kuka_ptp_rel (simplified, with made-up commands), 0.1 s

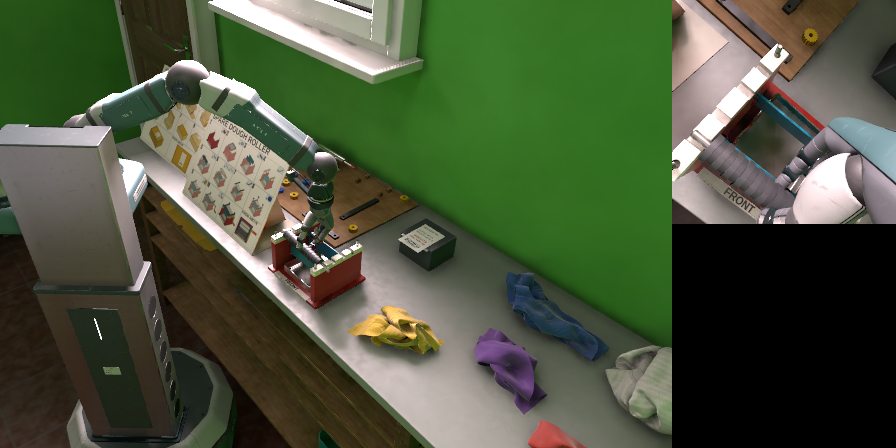R joints 100 54 73 55 -48, -55 -550 986, -36 50 -79, 49 -62 -62, 11, tips 14 29 124, 15 65 126, 6 45 63. Torso joints 747. Base. Camera -1179 -617 1890, 80 -1 -59, 0 -100 2

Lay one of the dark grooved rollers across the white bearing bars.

PTP_REL {A1 -0.01, A2 -0.53, A3 0.07, A4 0.44, A5 0.01}
GRIP(0.0)
